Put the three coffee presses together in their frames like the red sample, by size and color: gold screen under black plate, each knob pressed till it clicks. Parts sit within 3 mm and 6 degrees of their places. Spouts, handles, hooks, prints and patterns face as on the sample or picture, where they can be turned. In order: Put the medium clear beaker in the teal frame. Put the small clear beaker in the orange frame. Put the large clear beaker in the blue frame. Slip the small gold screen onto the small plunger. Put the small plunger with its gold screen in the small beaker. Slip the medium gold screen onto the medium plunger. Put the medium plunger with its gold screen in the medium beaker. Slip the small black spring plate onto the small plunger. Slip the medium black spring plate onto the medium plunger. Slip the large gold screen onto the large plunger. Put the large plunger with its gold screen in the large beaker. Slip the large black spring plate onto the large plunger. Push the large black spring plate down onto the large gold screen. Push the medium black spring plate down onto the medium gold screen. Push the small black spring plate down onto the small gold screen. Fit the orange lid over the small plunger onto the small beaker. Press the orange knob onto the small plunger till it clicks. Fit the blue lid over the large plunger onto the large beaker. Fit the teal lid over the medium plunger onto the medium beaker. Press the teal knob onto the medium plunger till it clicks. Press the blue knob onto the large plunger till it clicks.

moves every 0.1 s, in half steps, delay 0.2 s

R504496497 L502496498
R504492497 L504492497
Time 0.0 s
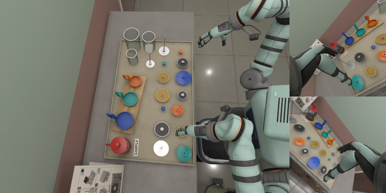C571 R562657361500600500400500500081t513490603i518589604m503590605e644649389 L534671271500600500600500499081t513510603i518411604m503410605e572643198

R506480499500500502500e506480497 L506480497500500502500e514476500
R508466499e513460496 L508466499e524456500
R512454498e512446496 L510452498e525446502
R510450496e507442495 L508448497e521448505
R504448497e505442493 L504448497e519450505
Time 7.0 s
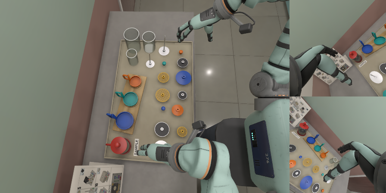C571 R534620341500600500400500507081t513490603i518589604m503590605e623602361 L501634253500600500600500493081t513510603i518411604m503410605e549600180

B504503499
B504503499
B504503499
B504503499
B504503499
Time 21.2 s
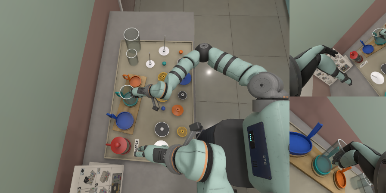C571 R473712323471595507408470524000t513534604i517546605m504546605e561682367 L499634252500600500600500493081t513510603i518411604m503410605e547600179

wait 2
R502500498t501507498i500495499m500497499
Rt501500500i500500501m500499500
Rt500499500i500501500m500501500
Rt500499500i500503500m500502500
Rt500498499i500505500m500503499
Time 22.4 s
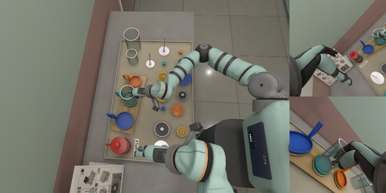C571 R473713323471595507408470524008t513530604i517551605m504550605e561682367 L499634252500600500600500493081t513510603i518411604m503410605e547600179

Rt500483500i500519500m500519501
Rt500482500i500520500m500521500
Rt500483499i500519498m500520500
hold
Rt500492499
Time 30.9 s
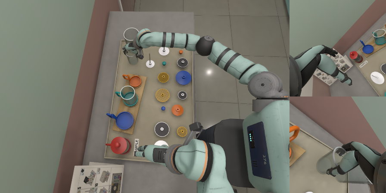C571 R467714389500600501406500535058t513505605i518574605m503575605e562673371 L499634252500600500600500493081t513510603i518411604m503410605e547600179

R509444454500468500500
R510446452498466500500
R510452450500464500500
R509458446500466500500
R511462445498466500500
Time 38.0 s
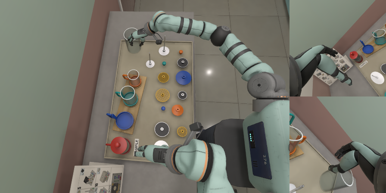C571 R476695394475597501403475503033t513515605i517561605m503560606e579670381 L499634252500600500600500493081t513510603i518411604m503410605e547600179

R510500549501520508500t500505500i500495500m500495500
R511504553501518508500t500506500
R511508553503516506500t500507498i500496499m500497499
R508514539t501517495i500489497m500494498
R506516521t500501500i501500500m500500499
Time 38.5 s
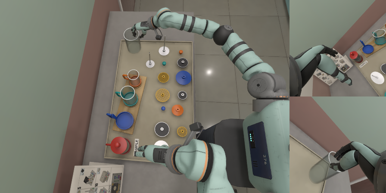C571 R478696410469595507407468521019t513523605i517554605m504554606e583671382 L499634252500600500600500493081t513510603i518411604m503410605e547600179

Rm500501500
Rt499493502m500503501
R504496497
hold
R502498498i499500500
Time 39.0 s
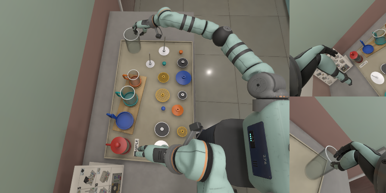C571 R478699414469595508408468523015t513526604i518553605m503553605e582672382 L499634252500600500600500493081t513510603i518411604m503410605e547600179

R501504496
R501512496500502502500t500501500i500499500m500499500
R502520498t500504499i500498499
R504526497t500501500i500499500
R504526497498500500500t500505499i500497499m500498499
R501524496t501509497i500494498m500497498
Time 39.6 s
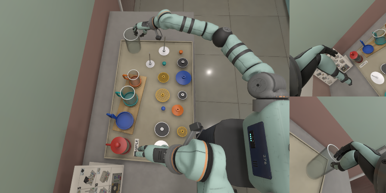C571 R478703414468594509409467524014t513526604i518553605m503553605e583674382 L499634252500600500600500493081t513510603i518411604m503410605e547600179

R501522496t502515495i500490497m500495498
R504522497t500496501i500502501m500501501
R504518497i500505502
R502516498t499491503
R502508498t500503500i500498500m500499500
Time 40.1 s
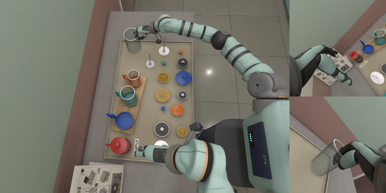C571 R478711414468595508409467524001t514536601i518548604m503549604e582678381 L499634252500600500600500493081t513510603i518411604m503410605e547600179

Rt501512496i500492497m500496498
Rt500504500i500496500m500495500
Rt499501501i500497501
Rt499493502i500504501m500497501
Rt500499500i500500499m500501500
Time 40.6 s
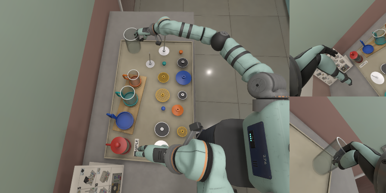C571 R478714414468595508409467524001t513534602i518548604m503549604e582679380 L499634252500600500600500493081t513510603i518411604m503410605e547600179

Rt501506498i500496498m500499499
Rt502514495i499491497m500497498
Rt502515495i499491497m500495498
R502492498t501512495i499492497
R502484498i500492497m500495498
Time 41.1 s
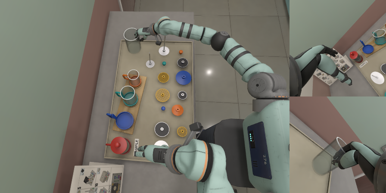C571 R478714414468595508409467524000t513534603i518547604m503547605e582679380 L499634252500600500600500493081t513510603i518411604m503410605e547600179

R503476493500498502500i500491497
R502466489500496502500t501512495
R503454483502496500500
R501444471500494500500
R499436460500490502500
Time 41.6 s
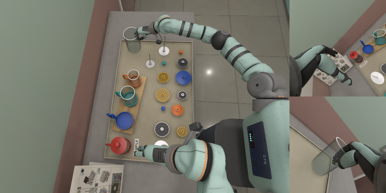C571 R478710414468594507408467523000t513535603i518545604m503546605e583677381 L499634252500600500600500493081t513510603i518411604m503410605e547600179

R497432446500488502500
R497428434500486500500
R495430422500484500500
R494436414500484500500
R495440408498482500500
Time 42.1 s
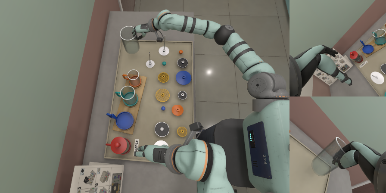C571 R477693401468594505407467514000t513534603i518545604m503546605e584670383 L499634252500600500600500493081t513510603i518411604m503410605e547600179

R494444404498482500500
R494450402500480502500
R494454400500480502500
R493458396498480500500
R493462396498480500500
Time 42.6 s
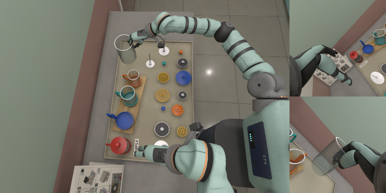C571 R475679376467594500406467498000t513534603i518545604m503546605e581665382 L499634252500600500600500493081t513510603i518411604m503410605e547600179

R493466396500480500500
R493468396500480500500
R493474394498480500500
R493480394498480502500
R493484394500480502500
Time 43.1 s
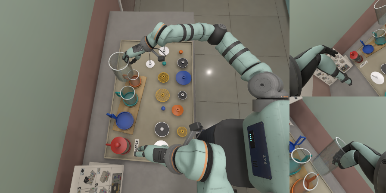C571 R472670347468595494407468480000t513534603i518545604m503546605e571664378 L499634252500600500600500493081t513510603i518411604m503410605e547600179

R493492394500480500500
R494504400498480500500
R495516408498482502500
R497530419498484502500
R497544434500484500500
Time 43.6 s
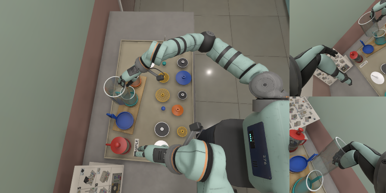C571 R469668318470595487413468463000t513534603i518545604m503546605e558665369 L499634252500600500600500493081t513510603i518411604m503410605e547600179

R498558452500484500500
R501570467498486502500
R501576482498488502500
R503574491500490500500
R503566495500492500500
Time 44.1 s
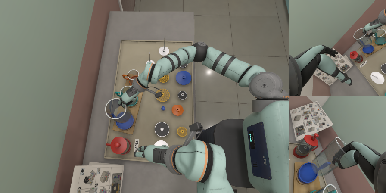C571 R467683302472594483419467451000t513534603i518545604m503546605e554675362 L499634252500600500600500493081t513510603i518411604m503410605e547600179

R502554498
R502538500500498500500
R504522499500498500500
R504512497
hold
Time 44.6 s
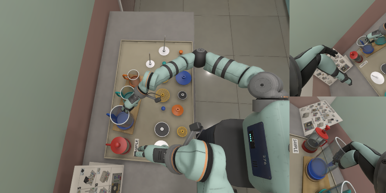C571 R467701301474595481423467446000t513534603i518545604m503546605e556684361 L499634252500600500600500493081t513510603i518411604m503410605e547600179

R502498500
hold
hold
R504494497
hold
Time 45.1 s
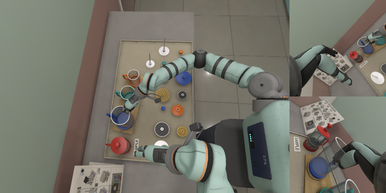C571 R467703301474595481423467445000t513534603i518545604m503546605e557685361 L499634252500600500600500493081t513510603i518411604m503410605e547600179

R502498498
R498500498498500502500
R497502496
R497502496
R498502498500500502500
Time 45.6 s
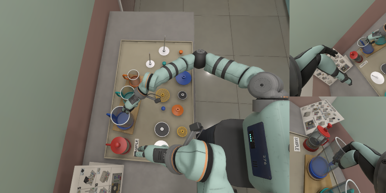C571 R467704301473594480423467445000t513534603i518545604m503546605e557686360 L499634252500600500600500493081t513510603i518411604m503410605e547600179

R500502498
R502506498
R502508498
hold
hold
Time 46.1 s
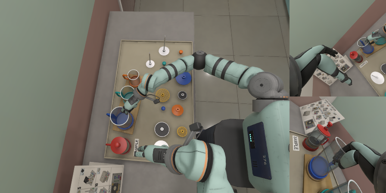C571 R466706301472594480423466445000t513534603i518545604m503546605e556687360 L499634252500600500600500493081t513510603i518411604m503410605e547600179

R502500498
hold
Rt502512495
Rt501504499i500503500m501500499
Rt498483504i501528502m500517502
Rt500452498i501552494m499544498
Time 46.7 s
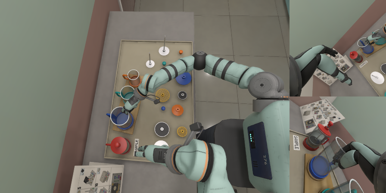C571 R466707301472594480423466446000t513534603i518545604m503546605e557688359 L499634252500600500600500493081t513510603i518411604m503410605e547600179

Rt499440489i500555487m500554491
Rt501451484i499538486m500546486
Rt500473486m501525488
Rt501488492i500509494
Rt501495496i500505496m500506496
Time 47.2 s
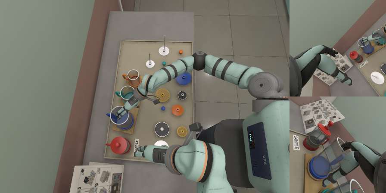C571 R465707301472594480423466446081t512477596i518603595m503602597e557688359 L499634252500600500600500493081t513510603i518411604m503410605e547600179

Rt500498498i500502498m500503498
R500486498m500502499
R499474496t500502501i500497502m500498502
R499464496i500499501m500499501
R497456494t500508506i500495504m500496502
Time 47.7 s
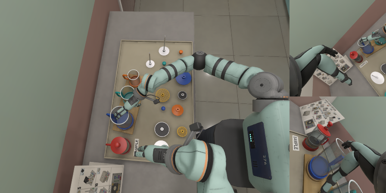C571 R465705301472594480423466446081t513470590i518609591m503609592e556687359 L499634252500600500600500493081t513510603i518411604m503410605e547600179

R497458494t500503503i500497503m500497503
R495466493500500498500t500504503i500497502m500498501
R486478488505500491500t500498498i500499501m500499501
R477486482510500486500t500501501i500495504m500495504
R472488478514500484500i500496503
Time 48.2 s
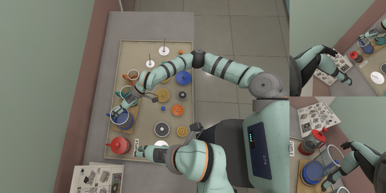C571 R463696299474595481423468445081t513475594i518604594m503606595e553682359 L499634252500600500600500493081t513510603i518411604m503410605e547600179

R474490476514500484500i500495504
R481494481512500486500t500502502i500496503m500496503
R490500489510500488500t500503502i500495503m500495503
R497506494508500489500t500503502m500495503
R502510498508500489500t500504502i500496502m500495503
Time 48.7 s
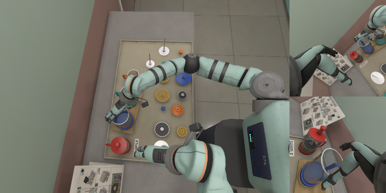C571 R457695295489599492419486442081t513477596i518599599m503600599e542673348 L499634251500600500600500493081t513510603i518411604m503410605e547600179

R502510500509500490500t500504502i500497502
R502508498507500491500t500506504i500496503m500495503
R502504498t500510506i500495503m500495503
R502502498502500500500t500510505i500493503m500495502
Ri500497501m500495501
